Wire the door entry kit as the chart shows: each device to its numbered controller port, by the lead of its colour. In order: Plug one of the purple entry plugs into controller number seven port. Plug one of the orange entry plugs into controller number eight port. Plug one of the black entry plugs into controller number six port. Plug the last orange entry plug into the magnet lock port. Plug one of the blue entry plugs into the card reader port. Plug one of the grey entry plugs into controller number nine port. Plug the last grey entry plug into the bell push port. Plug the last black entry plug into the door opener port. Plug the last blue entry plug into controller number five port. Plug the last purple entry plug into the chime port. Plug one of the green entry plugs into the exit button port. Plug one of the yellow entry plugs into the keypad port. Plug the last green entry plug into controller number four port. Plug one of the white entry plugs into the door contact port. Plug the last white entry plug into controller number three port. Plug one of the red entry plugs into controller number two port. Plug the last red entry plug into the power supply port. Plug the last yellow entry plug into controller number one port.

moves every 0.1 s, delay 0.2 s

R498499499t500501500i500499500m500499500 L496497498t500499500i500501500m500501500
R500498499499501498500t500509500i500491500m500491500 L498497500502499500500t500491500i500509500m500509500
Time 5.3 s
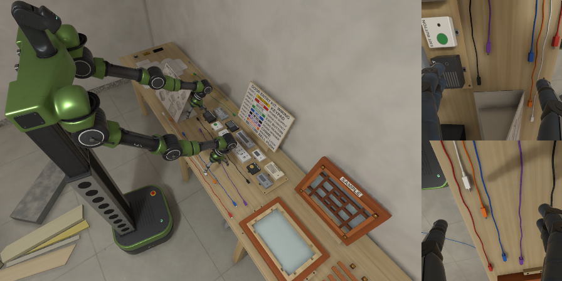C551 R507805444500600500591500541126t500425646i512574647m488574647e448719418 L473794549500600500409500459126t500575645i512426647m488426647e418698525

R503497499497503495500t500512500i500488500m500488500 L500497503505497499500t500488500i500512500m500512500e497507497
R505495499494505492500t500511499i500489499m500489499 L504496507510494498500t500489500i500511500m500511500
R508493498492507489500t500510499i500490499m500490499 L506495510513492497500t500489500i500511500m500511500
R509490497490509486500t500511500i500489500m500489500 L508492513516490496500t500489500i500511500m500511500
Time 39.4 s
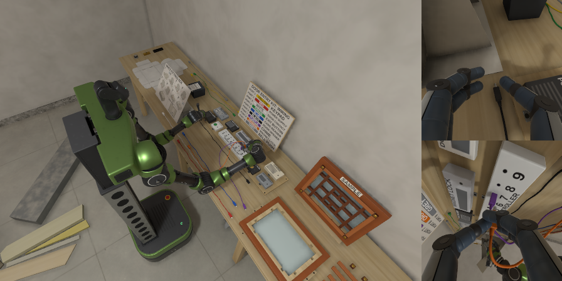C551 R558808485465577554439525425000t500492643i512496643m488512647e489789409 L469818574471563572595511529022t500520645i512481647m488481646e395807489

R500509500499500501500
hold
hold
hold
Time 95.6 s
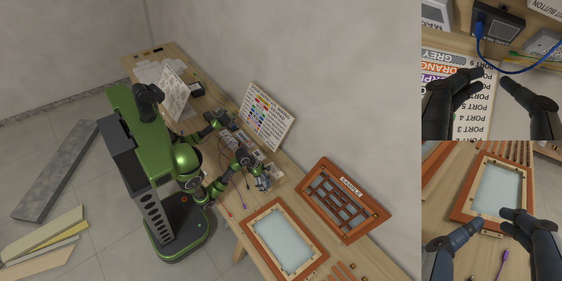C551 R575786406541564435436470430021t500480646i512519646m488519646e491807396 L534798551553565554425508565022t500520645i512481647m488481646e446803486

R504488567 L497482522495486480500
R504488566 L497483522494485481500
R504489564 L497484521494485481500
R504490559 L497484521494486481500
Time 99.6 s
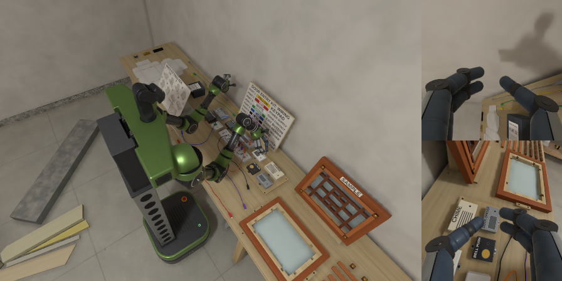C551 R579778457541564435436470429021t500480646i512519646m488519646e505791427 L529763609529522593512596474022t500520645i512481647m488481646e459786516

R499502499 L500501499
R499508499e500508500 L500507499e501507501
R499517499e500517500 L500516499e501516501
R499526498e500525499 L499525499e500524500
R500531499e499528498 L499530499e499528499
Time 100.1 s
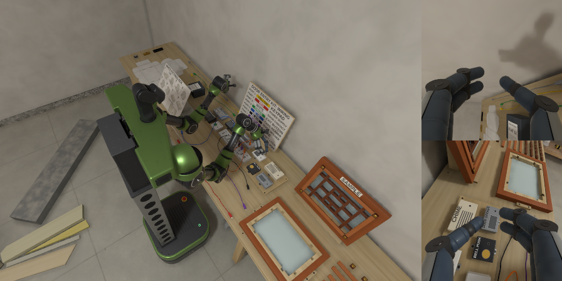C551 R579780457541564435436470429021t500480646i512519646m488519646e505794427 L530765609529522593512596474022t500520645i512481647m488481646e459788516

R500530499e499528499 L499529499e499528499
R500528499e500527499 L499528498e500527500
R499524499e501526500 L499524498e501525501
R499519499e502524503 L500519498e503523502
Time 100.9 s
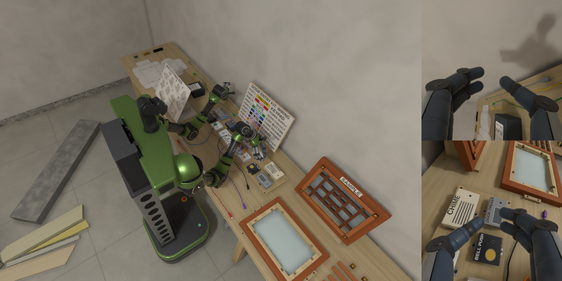C551 R579795457541564435436470429021t500480646i512519646m488519646e505809427 L530780609529522593512596474022t500520645i512481647m488481646e460804516

L499500500
L498504505498498498500
L498509511497495495500
L498513516495492492500
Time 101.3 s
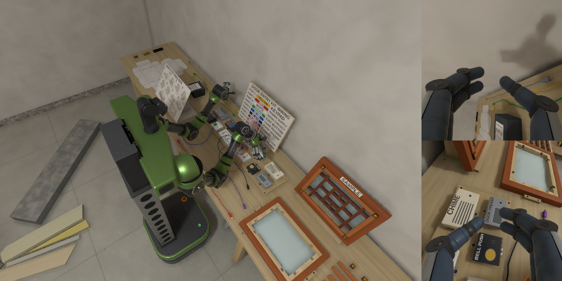C551 R579795457541564435436470429021t500480646i512519646m488519646e505809427 L529781609528522593512596474022t500520645i512481647m488481646e460804516

L497515519493489490500
L497515520491487487500
L497515521490485486500
L497514521490485485500
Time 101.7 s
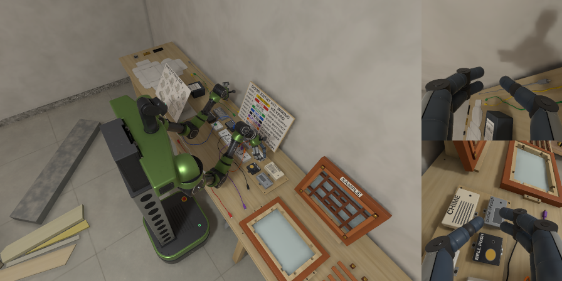C551 R579795457541564435436470429021t500480646i512519646m488519646e505809427 L529786616520526594526591469022t500520645i512481647m488481646e460802519

L498514521490484485500
L498513520490484485500
L498512519489484484500
R500500498 L497512519489485484500
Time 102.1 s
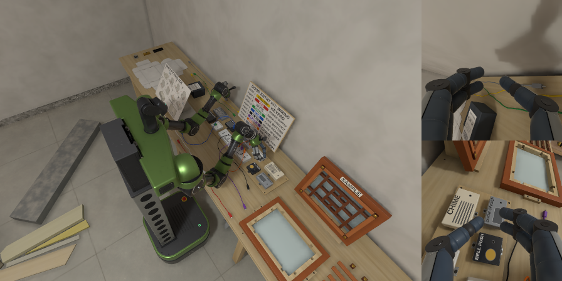C551 R579795457541564435436470429021t500480646i512519646m488519646e505809427 L528791623508535593547581465022t500520645i512481647m488481646e461798523

L497512518489485484500
L497512518490484485500
L497512518490484485500
L498513518490484485500
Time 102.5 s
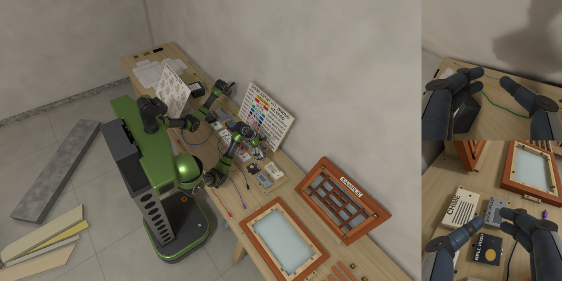C551 R579795457541564435436470429021t500480646i512519646m488519646e505809427 L527796630498546589567566467022t500520645i512481647m488481646e462794528

L498514518490485484500
L497516519490485484500
L497518518490485484500
L498519516490485485500
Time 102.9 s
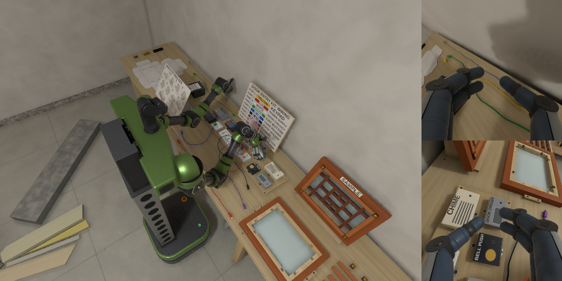C551 R579795457541564435436470429021t500480646i512519646m488519646e505809427 L526801636492558581583549474022t500520645i512481647m488481646e462788533

L497521514491486487500
L498523512492488489500
L498526509494491491500
L499525506496494494500
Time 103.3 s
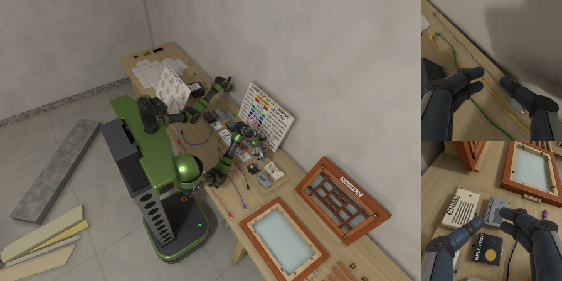C551 R579795457541564435436470429021t500480646i512519646m488519646e505809427 L525809642488568573593533484022t500520645i512481647m488481646e462784538

L498524503
L499516500
L499508499
hold
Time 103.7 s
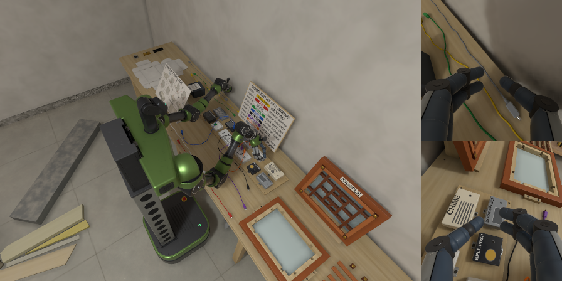C551 R579795457541564435436470429021t500480646i512519646m488519646e505809427 L525818644488571569595528488022t500520645i512481647m488481646e462782539

hold
hold
L501492491
L502484484
L503477477
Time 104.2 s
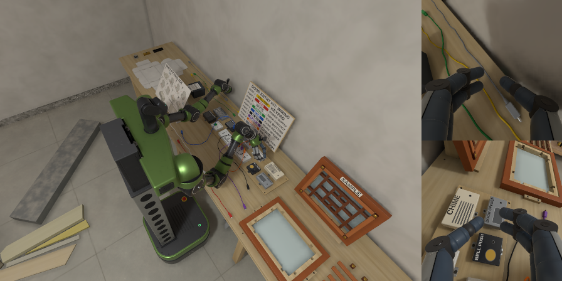C551 R579795457541564435436470429021t500480646i512519646m488519646e505809427 L525818644488571569595528488022t500520645i512481647m488481646e462783539

L503473474
L503475475
L503479478
L502486486500500500500
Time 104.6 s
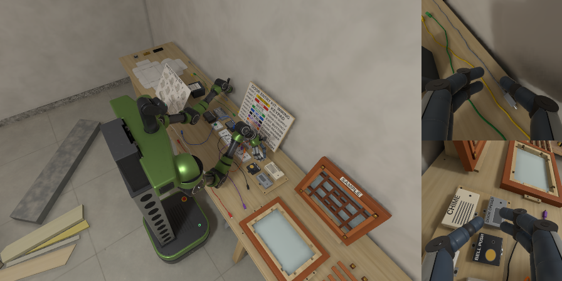C551 R579795456541564435436470429021t500480646i512519646m488519646e505809427 L526811637488571570595528488022t500520645i512481647m488481646e462787535

hold
L500496497
hold
hold
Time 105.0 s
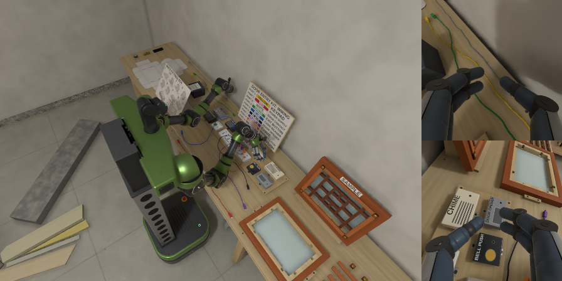C551 R579795457541564435436470429021t500480646i512519646m488519646e505809427 L527807633489571570595528488022t500520645i512481647m488481646e462789533

hold
L502508498
L505519499
L508529499500499500500
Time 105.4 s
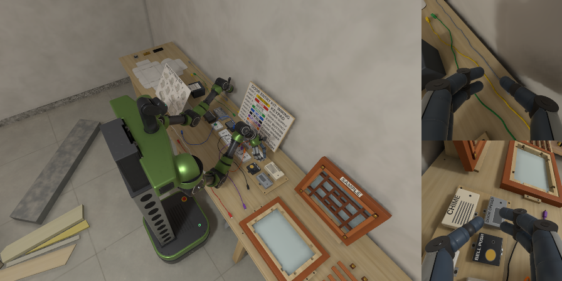C551 R579795457541564435436470429021t500480646i512519646m488519646e505809427 L527808633489571570595528488022t500520645i512481647m488481646e462789533

L509533499
L509534499501499500500
L507534500501499500500
L505532500
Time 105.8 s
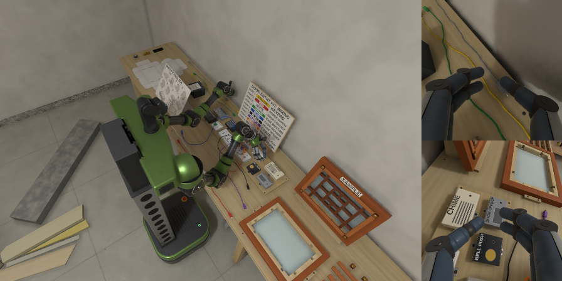C551 R579795457541564435436470429021t500480646i512519646m488519646e505809427 L530818633488571569595528489022t500520645i512481647m488481646e463789532

L503528501
L502523500
L500517500
L500510499
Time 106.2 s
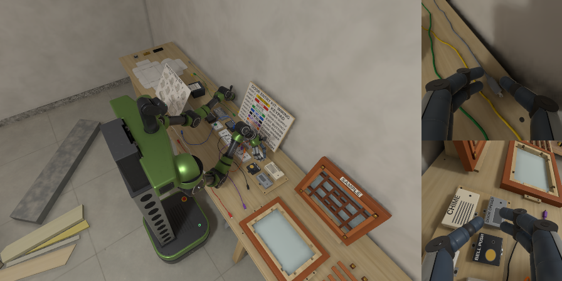C551 R579795457541564435436470429021t500480646i512519646m488519646e505809427 L532829634487571570595528490022t500520645i512481647m488481646e464788532

hold
hold
hold
Lt500497500i500504500m500504500
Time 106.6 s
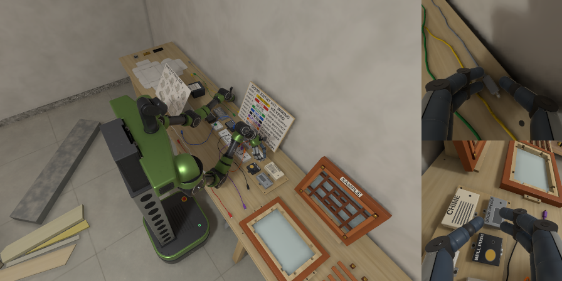C551 R579795456541564435436470429021t500480646i512519646m488519646e505809427 L532831634487570570596527490021t500519645i512481647m488481646e464788532

L498502498t500496501i500505500
Li500505500m500505500
Lt500496500i500505500m500505500
Lt500495500i500505500m500505500
Lt500499500i500505500m500502500
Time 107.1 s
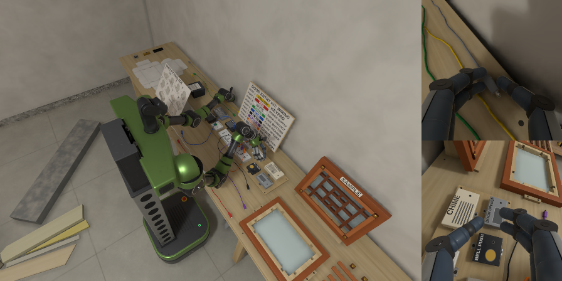C551 R579795456541564435436470429021t500480646i512519646m488519646e505809427 L532831633488570570596527489013t500515646i512486647m488485647e464789532

Lt500501500i500505500m500500499
Li500505500
Li500505500
Lt500491497i500506497m500508498
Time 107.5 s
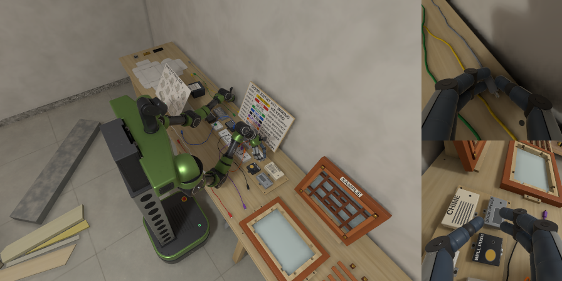C551 R579795456541564435436470429021t500480646i512519646m488519646e505809427 L532831634487570570596528490008t500513645i512491647m488486647e464789532

Lt500481491i500512493m500516494
Lt500475486i500518489m500521491
R500499498 L499499499500500499500t500479488i500514492m500522490
R504495492 L499491499503500497500t500482490m500524489
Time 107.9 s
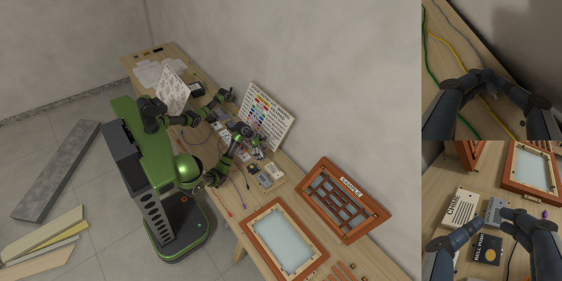C551 R579795456541564435436470429021t500480646i512519646m488519646e505809427 L532831634487570570596528490000t500508643i512500643m488486646e464789532

R509491484 L498481499506500495500
R515486474 L497466500511501494500t500485493i500508496m500523490
R520482466 L495455500515503495500t500491496i500504498m500519492
R525478458 L493445501518505497500t500496499i500499500m500514494
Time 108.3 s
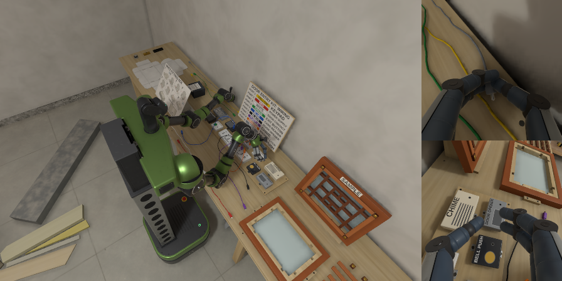C551 R581794454541564435436470430021t500480646i512519646m488519646e507809426 L532828634490568573596525490000t500507642i512502642m488486647e462792530

R529475453 L492438502521507500500t500494498i500501500m500515494
R531473450 L491435503522508503500
R532472449 L491435503523508506500t500490496i500504498m500517493
R531472448 L491436502522508508500t500488494i500506497m500519491
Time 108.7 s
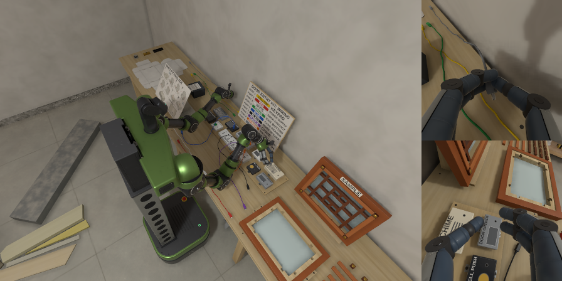C551 R590787440541564435436470429021t500480646i512519646m488519646e514808422 L530810635497552585597524489000t500508643i512500643m488486647e458798526

R531472448 L492438502522507509500t500489495i500505497m500518492
R531472448 L492440501521507511500t500495498i500500499m500514494
R532472449 L492441501521506512500i500499500
R532472449 L492443501521505513500
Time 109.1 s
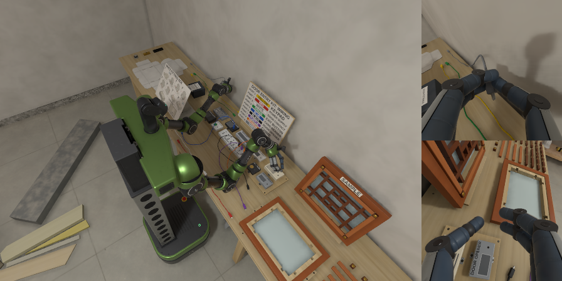C551 R600777423541565435436470429021t500480646i512519646m488519646e524804416 L527788636502529596593535488000t500508643i512501643m488486647e457800525

R531472449 L493444501520505513500i500501500
R531472448 L493445501520505514500
R531472448 L493446501519504515500
R531473449 L493447501519503515500
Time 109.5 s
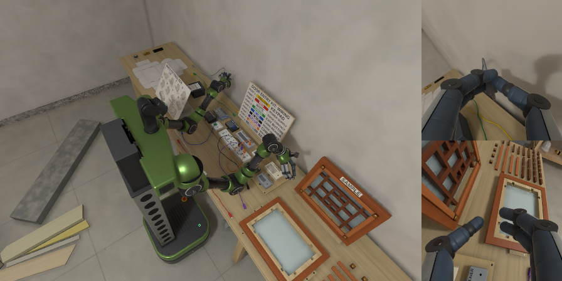C551 R611768406541564435436470429021t500480646i512519646m488519646e535798409 L525769637506506600586551492000t500509643i512500643m488486647e457799526

R530473450 L494447501519503516500
R528475453 L494447501518503516500
R525476457 L494448501518502517500
R522479462 L493448501518501517500
